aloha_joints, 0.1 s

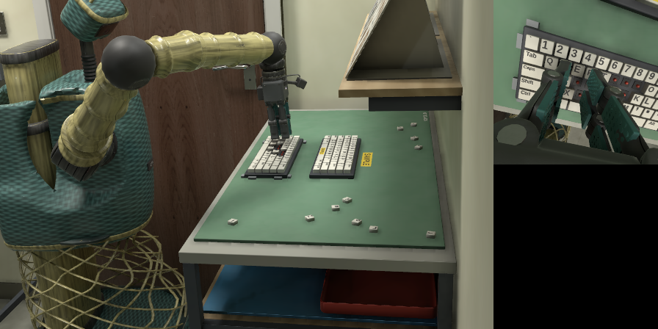R joints 140 41 59 114 -59 -80 66, 629 -144 68, 7 -1 -100, -10 -100 0, 24. Torso joints 358. Base. Camera 804 -1936 600, -14 93 -33, 99 13 -7
[2.446, 0.720, 1.023, 1.995, -1.026, -1.394, 1.156, 0.21, 0.358, 0.000, 0.000, 0.000]

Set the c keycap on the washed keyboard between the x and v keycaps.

[2.473, 0.755, 1.009, 1.966, -1.051, -1.426, 1.154, 0.27, 0.359, 0.000, 0.000, 0.000]
